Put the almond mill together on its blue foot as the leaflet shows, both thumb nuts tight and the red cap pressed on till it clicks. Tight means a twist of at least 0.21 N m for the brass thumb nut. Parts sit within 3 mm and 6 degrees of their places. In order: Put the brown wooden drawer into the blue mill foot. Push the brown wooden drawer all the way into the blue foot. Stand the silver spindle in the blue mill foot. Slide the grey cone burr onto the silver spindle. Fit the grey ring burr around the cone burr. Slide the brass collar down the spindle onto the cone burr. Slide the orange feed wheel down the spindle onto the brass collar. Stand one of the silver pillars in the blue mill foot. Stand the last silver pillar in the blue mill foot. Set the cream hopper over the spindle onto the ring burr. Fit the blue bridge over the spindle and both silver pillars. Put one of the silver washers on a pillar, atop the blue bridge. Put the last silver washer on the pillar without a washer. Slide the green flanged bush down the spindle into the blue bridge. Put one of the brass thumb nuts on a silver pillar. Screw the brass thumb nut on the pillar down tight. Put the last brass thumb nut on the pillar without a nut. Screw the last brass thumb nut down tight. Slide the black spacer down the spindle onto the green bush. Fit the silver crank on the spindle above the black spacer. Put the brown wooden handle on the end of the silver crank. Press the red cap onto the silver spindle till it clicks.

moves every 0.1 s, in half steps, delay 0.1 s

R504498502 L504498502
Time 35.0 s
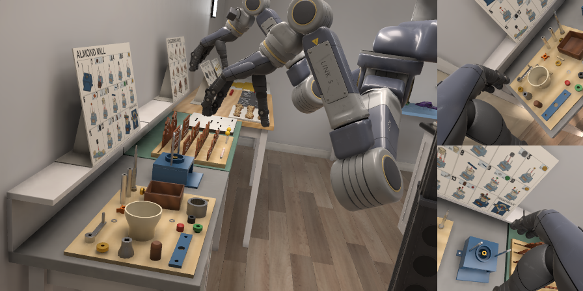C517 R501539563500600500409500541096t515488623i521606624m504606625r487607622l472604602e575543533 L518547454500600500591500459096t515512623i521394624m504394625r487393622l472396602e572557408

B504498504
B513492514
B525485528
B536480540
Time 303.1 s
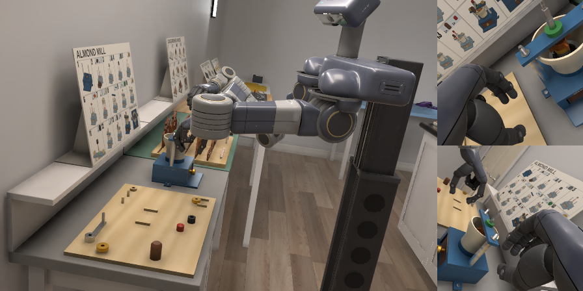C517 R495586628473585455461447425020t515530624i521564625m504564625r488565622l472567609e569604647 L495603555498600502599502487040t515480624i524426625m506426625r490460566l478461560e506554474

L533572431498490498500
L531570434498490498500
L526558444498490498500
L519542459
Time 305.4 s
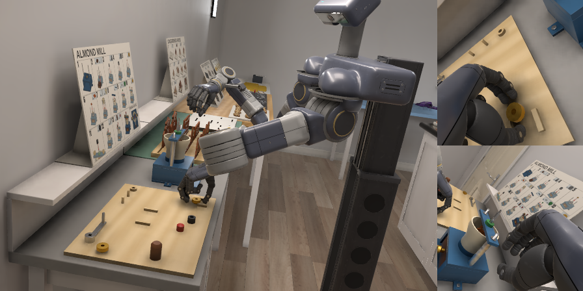C517 R495586628473585455461447425020t515530624i521564625m504564625r488565622l472567609e570604647 L502633536500600500600500497038t515480624i524427625m506427625r490460566l478461560e515569459

Li500505500m500505500
Lt500497500i500505500m500505500
Lt500497500i500505500m500505500
Li500505500m500505500
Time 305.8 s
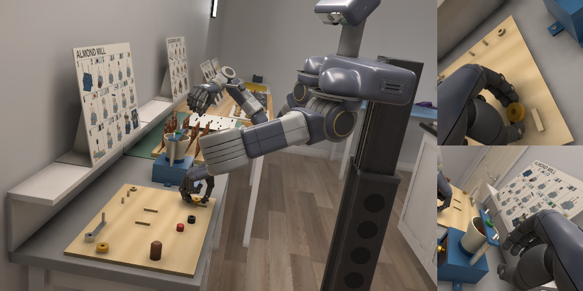C517 R495586627473585455461447425020t515530624i521564625m504564625r488565622l472567609e570604647 L502633536500600500600500497027t515475624i524434625m506434625r490460566l478461560e515569459

Lt500497500i500505500m500505500
Lt500497500i500501500m500505500
Lt500501500m500505500
Lt501495499i499504499m500502499r500500499l500500499
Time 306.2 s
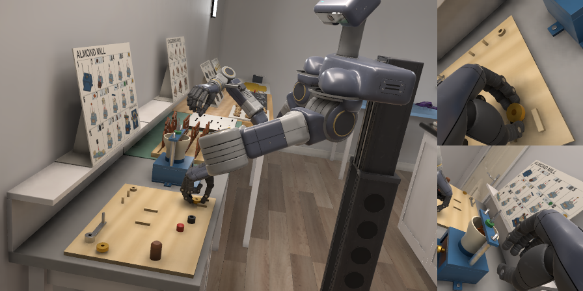C517 R495586627473585455461447425020t515530624i521564625m504564625r488565622l472567609e570604647 L502633536500600500600500497023t515475624i524436626m506438626r490460566l478461560e515569459

Lt501489497i499507498m500503497r500500497l501500497
Lt501490498i499505499m500502498
Lt500490498i499505499m500503499r500500497l501499497
Lt501489498i499506498r500500497l501499497
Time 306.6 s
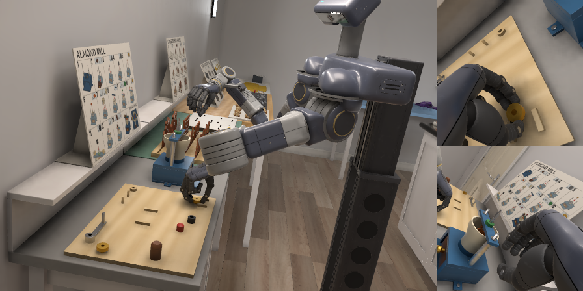C517 R495586628473585455461447425020t515530624i521564625m504564625r488565622l472567609e570604647 L503633536500600500600500497022t515474624i524437626m506438625r490460563l479461557e515569459

Li499507498m500505499
Lt501489498m500505498r500500497l500500498
Lt501488497i499507498l500500498
Lr500499497l500500498
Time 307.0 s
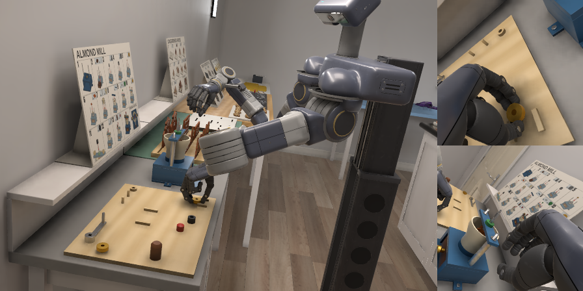C517 R495586627473585455461447425020t515530624i521564625m504564625r488565622l472567609e570604647 L502633536500600500600500497021t515474624i524437625m507439625r490460559l479460554e515569459

Lt501487497m499505498l500499498
Lr500499498
L502500500i499508498l500499499
Lt502487497r500499499l500499499
